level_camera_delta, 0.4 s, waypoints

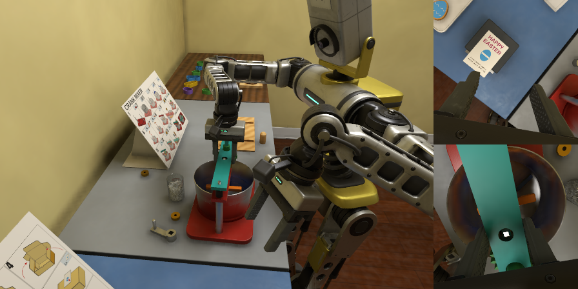R 24 510 766, -1 100 -1, -99 0 13, 42. L 79 403 383, -37 93 -7, -37 -7 93, 64. Base. Camera 705, 0 52 86, 100 0 0

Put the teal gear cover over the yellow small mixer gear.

R499503499500501500489 L500500500 B500500500
